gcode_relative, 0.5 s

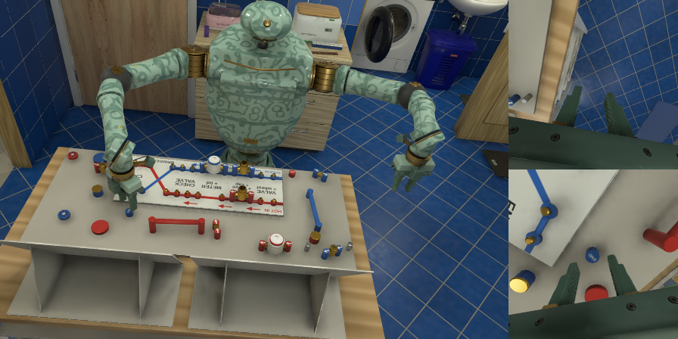R 598 -367 70, 0 1 -100, 63 78 1, 42. L 512 477 173, -1 1 -100, -12 99 1, 34. Base. Camera 1433 -48 1045, -73 5 -68, -4 99 11

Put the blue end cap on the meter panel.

T1 G91 G1 X0.0 Y-1.0 Z-7.0
